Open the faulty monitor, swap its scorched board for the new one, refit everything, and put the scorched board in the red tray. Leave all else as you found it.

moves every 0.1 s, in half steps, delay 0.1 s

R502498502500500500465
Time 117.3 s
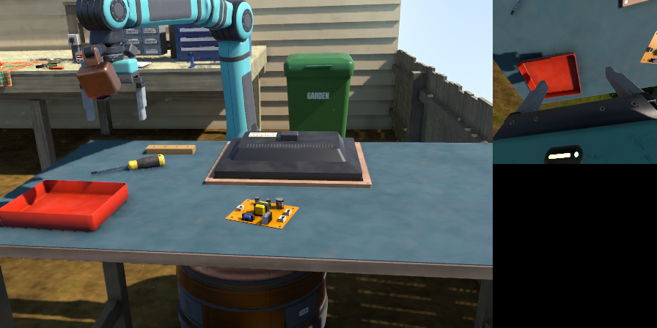C519 R424561509500600500599500488110

R511498507
R526496515
R552496530
R578494545
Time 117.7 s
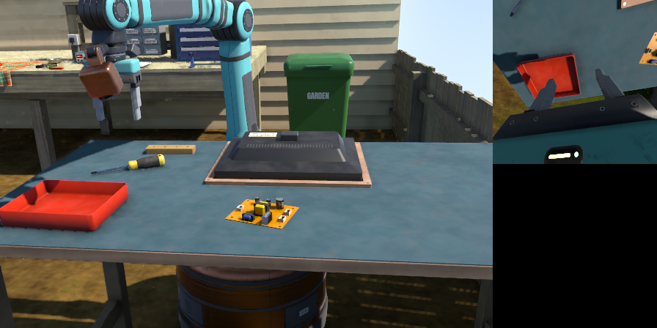C519 R427561510500600500599500488075

R606492560
R626492571
R640492577
R647492583
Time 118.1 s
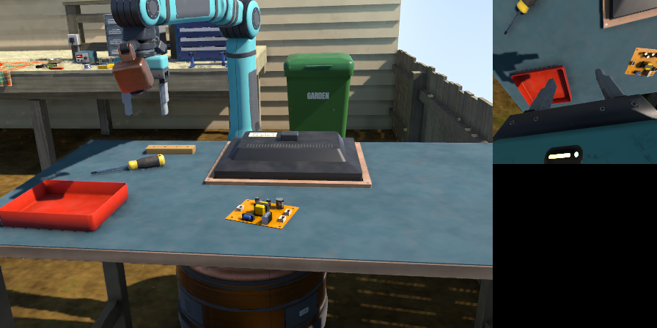C519 R445560520500600500599500488075

R649492585
R649492585
R649492585
R649492585
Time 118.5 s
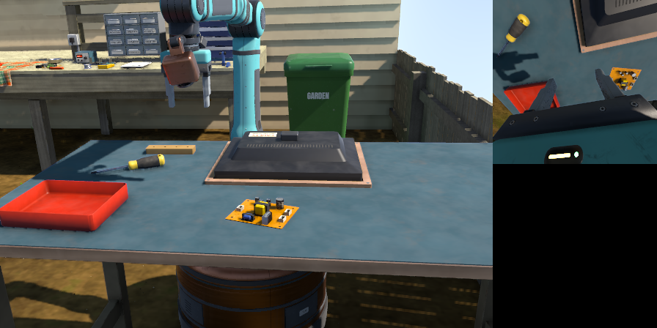C519 R469559533499600500599501488075

R649492585500502498500
R649492585
R649492584
R648492586
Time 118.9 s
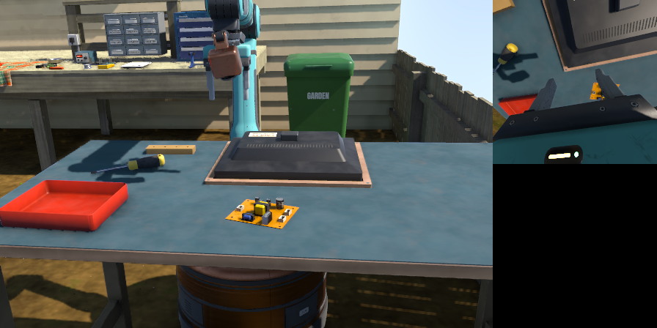C519 R492558546499600500599501487075

R646492584
R639492581
R626492572
R611494562
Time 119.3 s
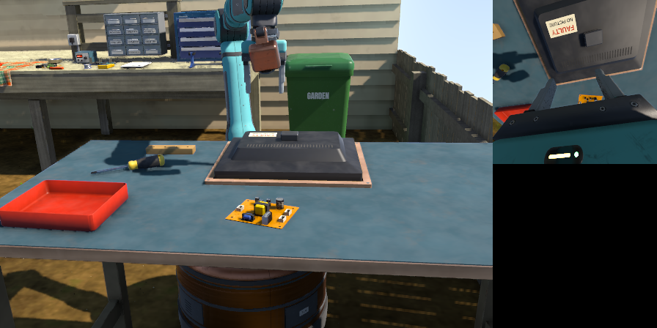C519 R514557559499600499599501487075

R587494549
R563496536
R539496523
R522498513
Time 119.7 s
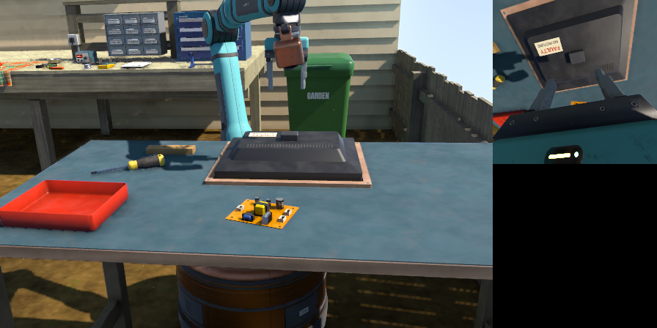C519 R526557565500600500599500487075

hold
hold
hold
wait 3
R500496502
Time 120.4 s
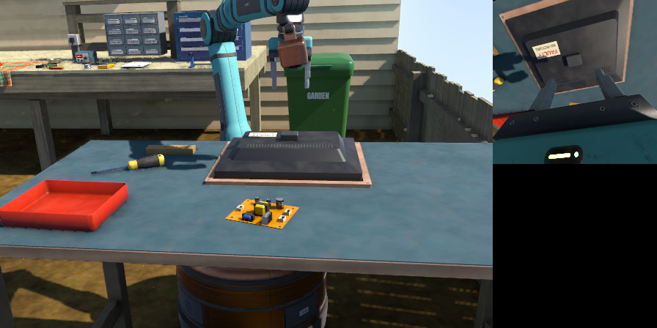C519 R527557566500600500599500487075

hold
hold
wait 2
E492503
E476508
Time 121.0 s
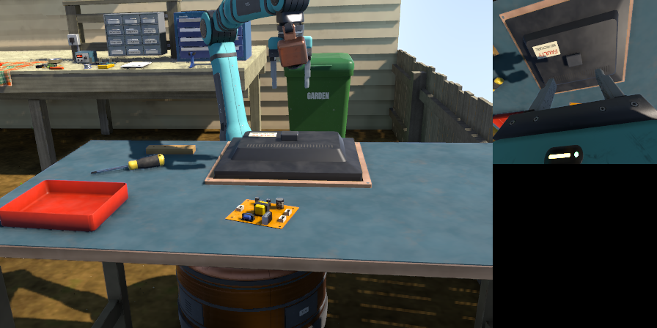C519 R527556566500600500599500487075

E462512
E463512
hold
hold
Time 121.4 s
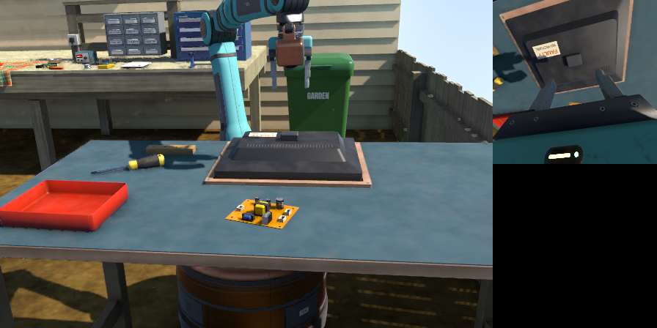C519 R527556566500600500599500487075

hold
hold
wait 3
E505492
E519469
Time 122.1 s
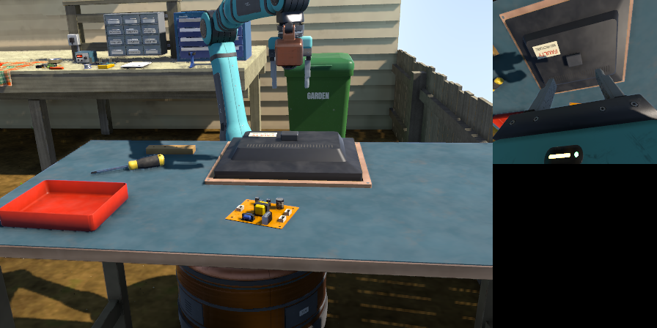C519 R527556566500600500599500487075

E537440
E551419
E551418
E537440
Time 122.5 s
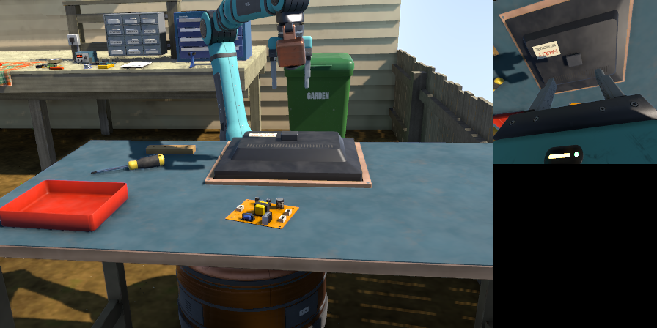C519 R527556566500600500599500487075

hold
hold
hold
hold
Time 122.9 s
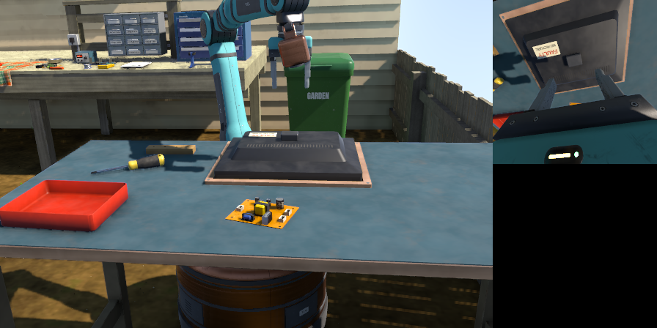C519 R527556566500600500599500487075

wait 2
E500501
E491515
E475540
E457568
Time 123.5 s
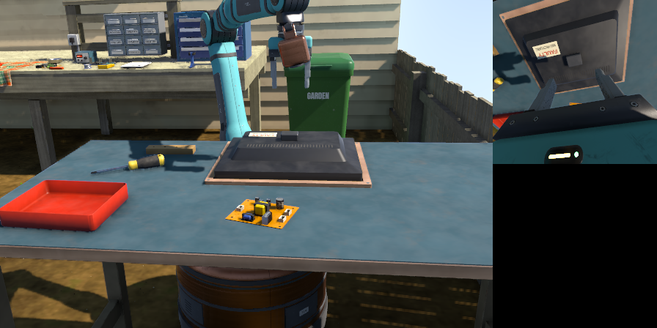C519 R527556566500600500599500487075

E448584
E452577
E468551
hold
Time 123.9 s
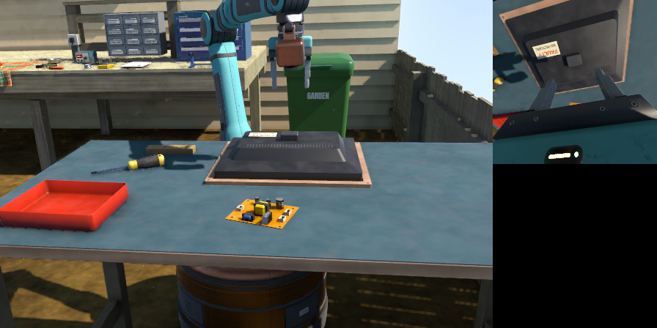C519 R527556566500600500599500487075

hold
hold
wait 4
R502498500 B499500500
R501498496 B497499500
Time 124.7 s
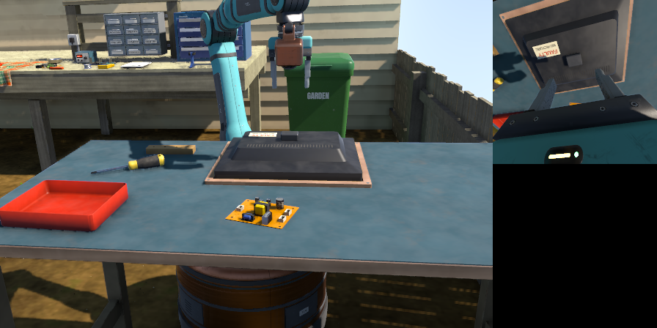C519 R527556566500600500599500487075

R503498490 B494498500
R504498485 B492497500
R505498479 B491497500
R505498475 B489497500
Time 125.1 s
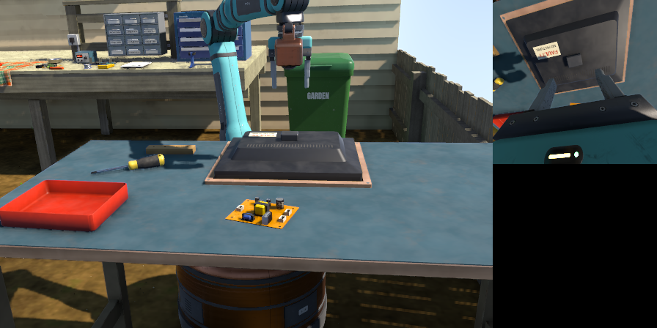C519 R527556567500600500599500487075

R506498469 B487496500
R506498467 B486496500
R505498463 B486496500
R507500461 B485495500
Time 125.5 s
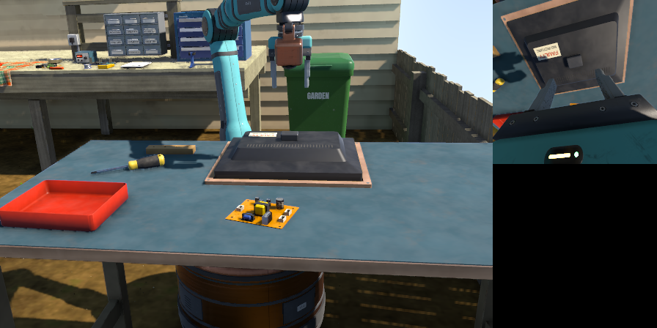C519 R527556567500600500599500487075

R507498461 B484495500
R507498463 B484495500
R509498461 B485496500
R507498463 B486496500
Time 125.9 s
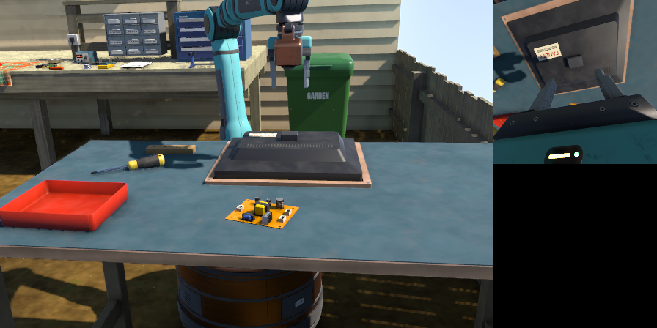C519 R527556567500600500599500487075

R508500465 B487496500
R506498469 B488496500
R504498471 B489496500
R505498475 B491497500
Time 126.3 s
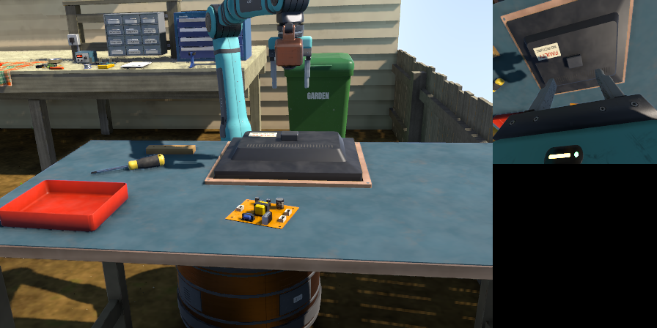C519 R527556567500600500599500487075

R503498479 B493498500
R502498486 B495499500
R501498492 B497499500
hold
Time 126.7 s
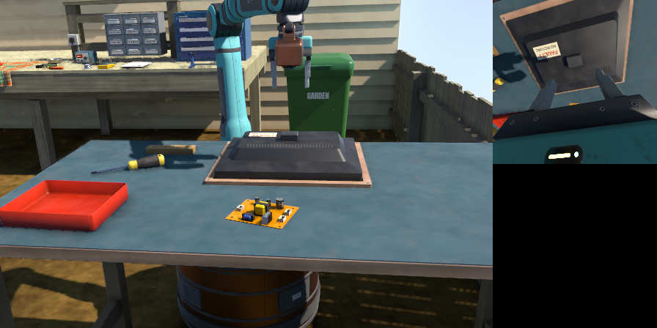C519 R527556566500600500599500487075

hold
hold
hold
R498514502
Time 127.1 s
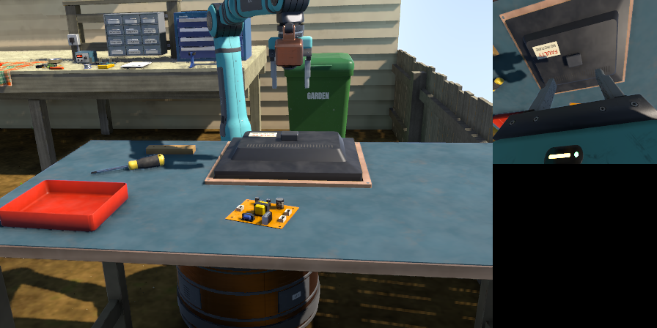C519 R527557566500600500599500487075

R498536500
R498570496
R497598494500502500500
R495618495
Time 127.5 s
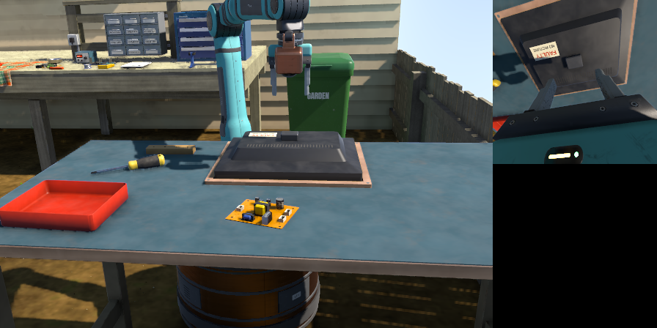C519 R527565565500600500599500487075

R495626495
R496616499
R498600500
R500574502
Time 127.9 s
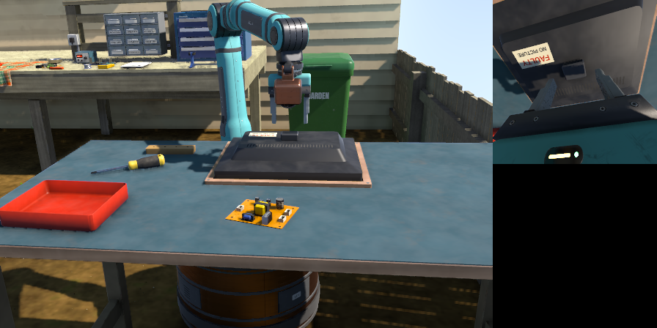C519 R526584564500600500599500486075

R500554502
R500530502
hold
hold
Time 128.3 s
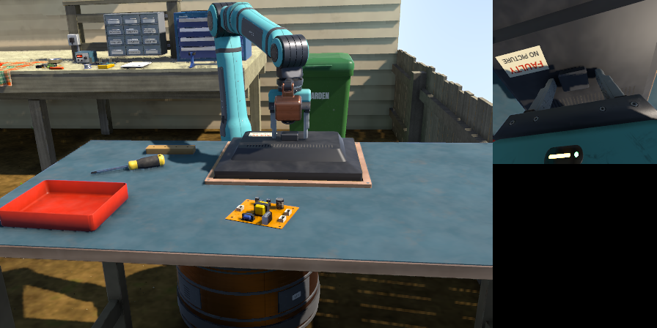C519 R526592564500600500599500486075

hold
hold
R498498502500500500460
R498498502500500500460
R500498502500500500460
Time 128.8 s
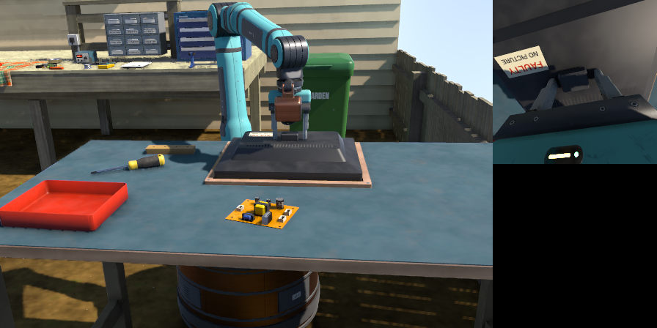C519 R526592564500600500599500486050

R500498502500500500490
R500494502500500500490
R500486502500500500490
R500480502
R500476502
R500474502
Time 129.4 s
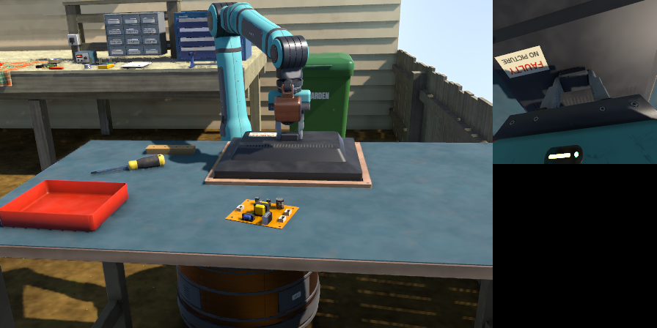C519 R526590565500600500599500486047

hold
R500490502
hold
R500494502
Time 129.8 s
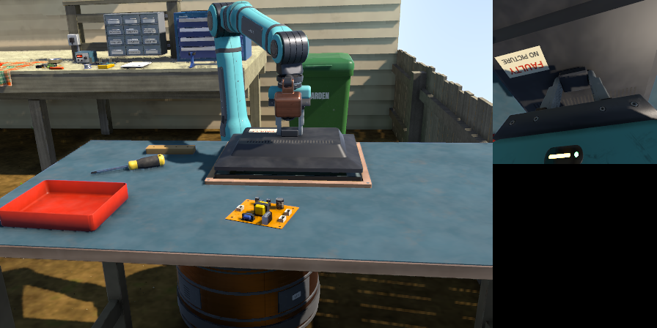C519 R526589564500600500599500486047

hold
hold
R498480502
R498462502
R500434502
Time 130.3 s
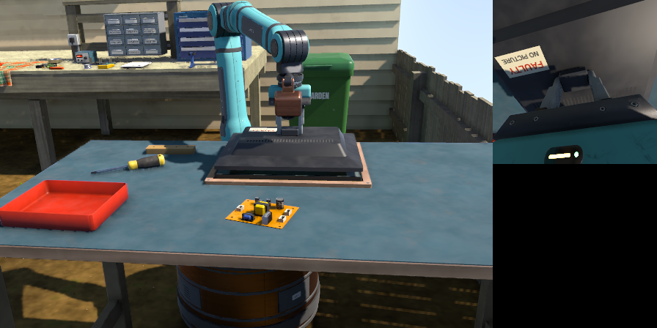C519 R526587564500600500599500486047

R508416501
R542412496
R581422491
R621452485
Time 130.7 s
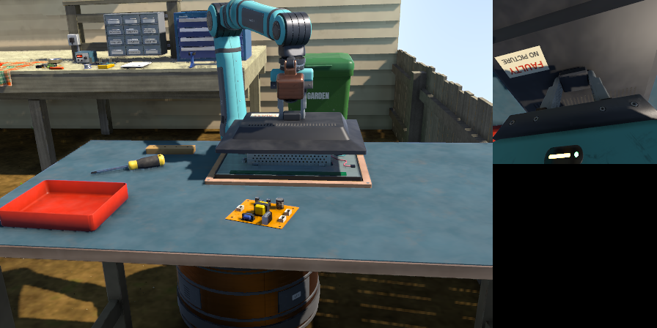C519 R531574564500600500599500486047

R647480481
R659500482
R665508481
R667512482
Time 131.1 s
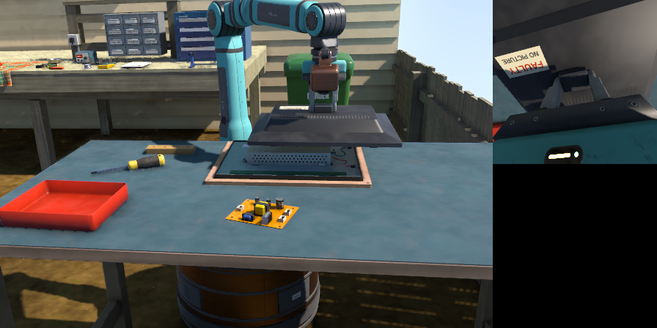C519 R555572560499600500599501486047

R667512483
R667514483
R665512481
R665512481
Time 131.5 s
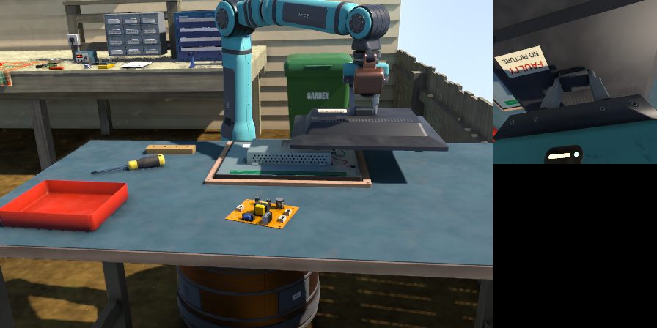C519 R581575557499600500599501486047

R665512481
R665514481
R665514481
R665516481
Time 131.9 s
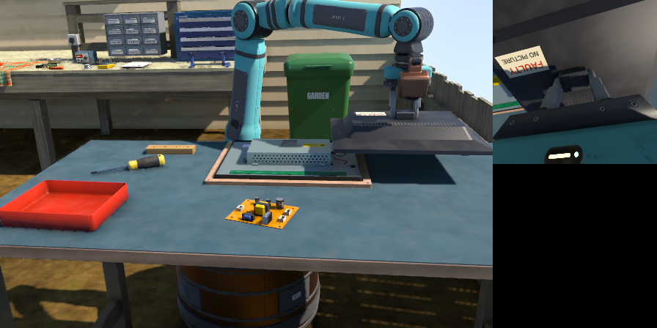C519 R608577554500600500599500486047

R659520482
R633542485
R599564488
R558576494
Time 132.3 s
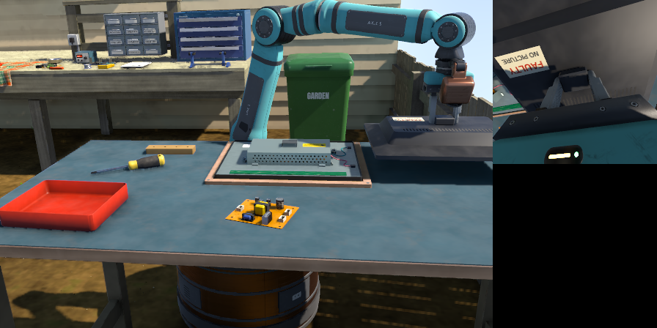C519 R630583551500600500599500486047

R528574498
R508558501
R500540500
R498522500
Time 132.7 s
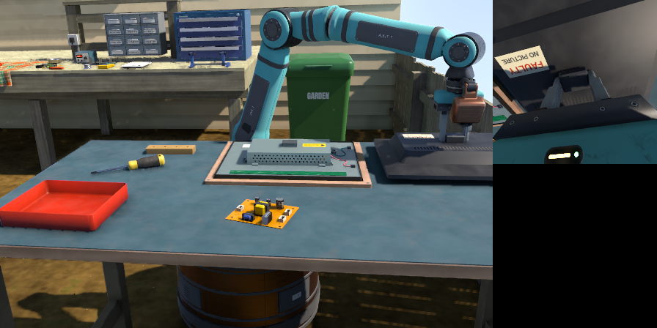C519 R634594550500600500599500486047

hold
R498500502
hold
hold
R498496502
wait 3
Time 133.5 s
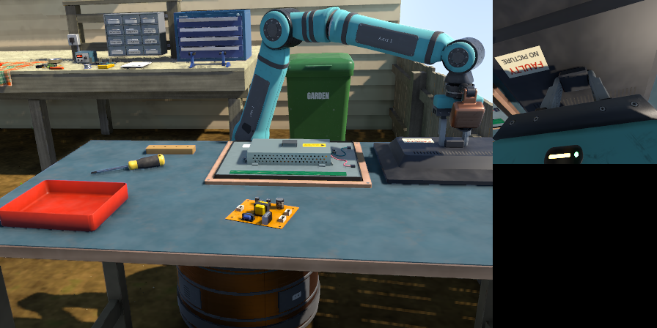C519 R634596550500600500599500486047

hold
R498494502
hold
hold
R498496502500500500527
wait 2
R498498502
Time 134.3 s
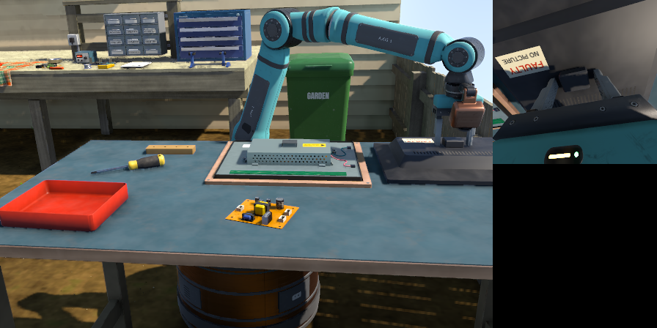C519 R634596550500600500599500486074

R498496502
R498484502
R496466503498500500500
R492442501498502500500
R478426503496504501500
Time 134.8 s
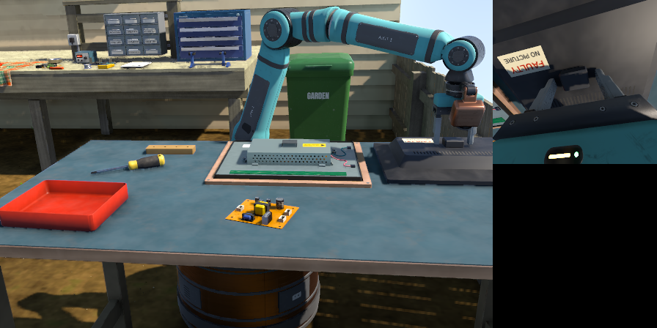C519 R634593550500600500599500486074

R440430504494510501500
R398446507488516502483
R362470510484522503500
R344488512483524505500
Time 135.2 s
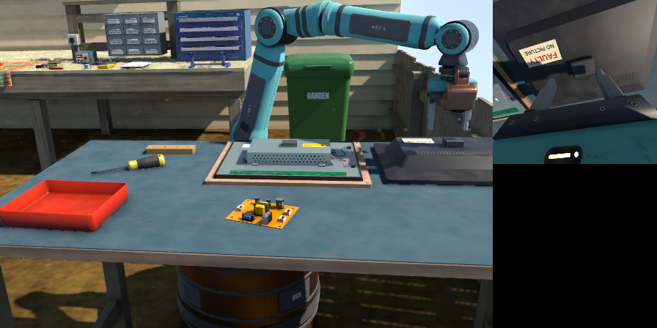C519 R624583551499600496598500480058

R335500511483526506500
R332506512483526506500
R331506512481526507500
R329506512482526508500
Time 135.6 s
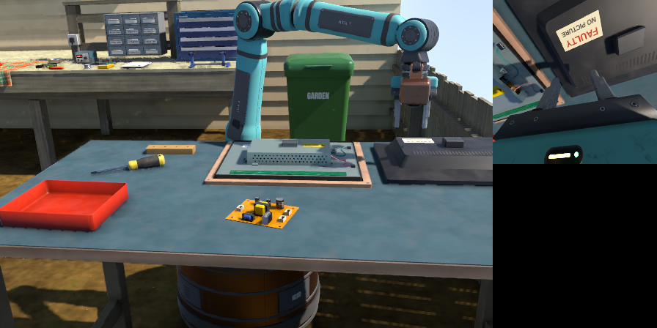C519 R598583552496599487594500467057

R328506513482528509500
R328508513482528509500
R328508513483528510500
R327506513483528511500
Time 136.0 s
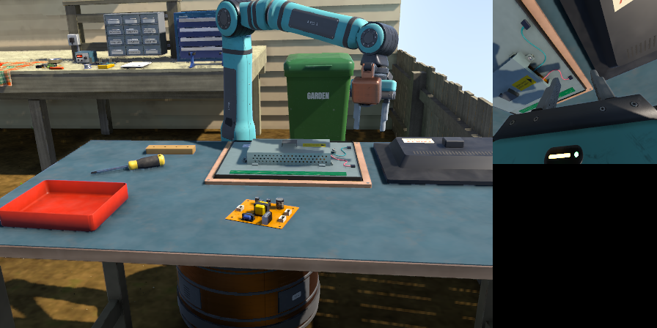C519 R571585554489597479588500453057

R327506514483526511500
R328506513484526512500
R327506513484526513500
R327506515485528513500
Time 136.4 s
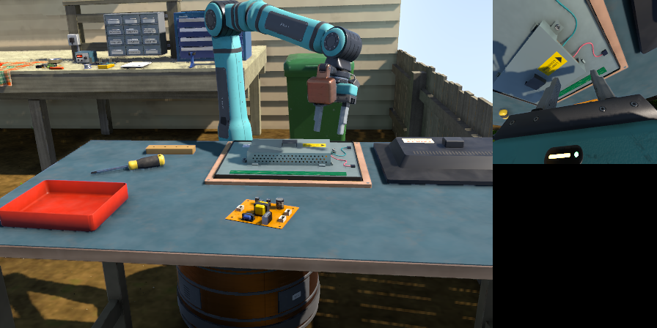C519 R545586556481594473581499441057

R327506514485528514500
R327506516486528514500
R326506516486528515500
R326504515487528515500
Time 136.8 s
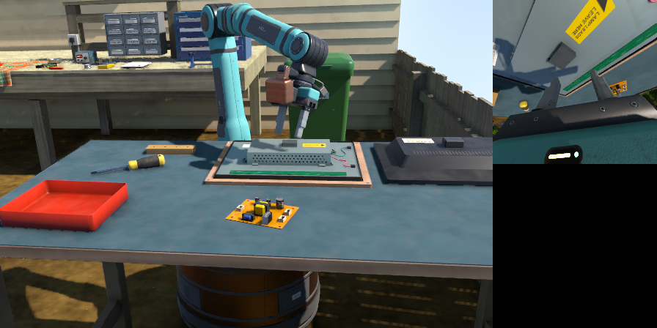C519 R517588557470590469571499429057

R328504514486528517500
R328506515487528518500
R327504518488528518500
R327504516489528517500
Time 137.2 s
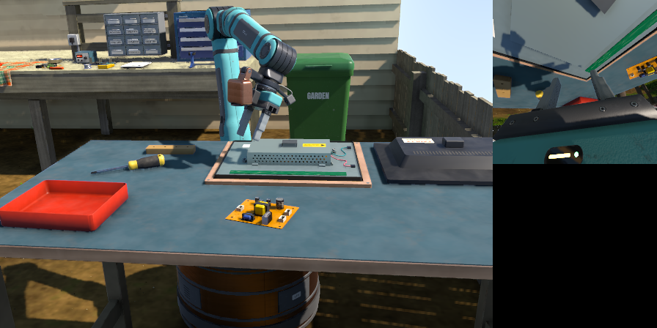C519 R490589560459586469559499420057

R326504517492528519500
R327504516492528519500
R326504517490528520500
R327504519491526520500
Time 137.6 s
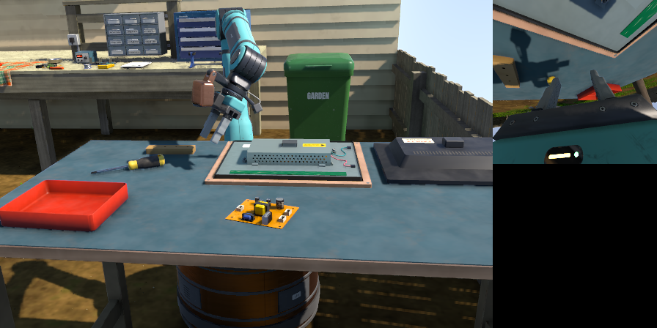C519 R463590562447580472547500412057

R334504519493526519500
R347508518494524517500
R375524513496520516500
R408538510498514512500
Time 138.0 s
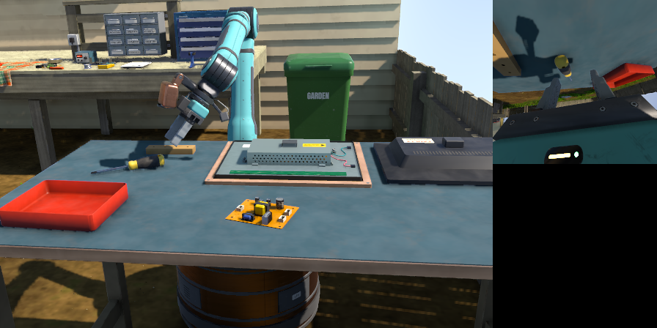C519 R437591565437574477534500406057

R447544507497508508500
R473538504
hold
R497512501
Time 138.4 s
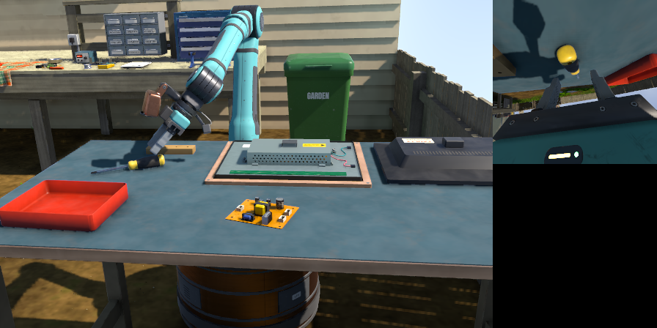C519 R428598566433571479530499405057

hold
hold
hold
hold
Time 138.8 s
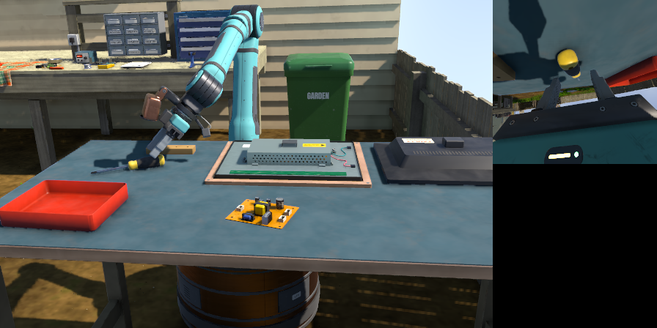C519 R428599565433571479530500404057

R501508504
R500520506500498500500
R500534506
R500540506
R501538503
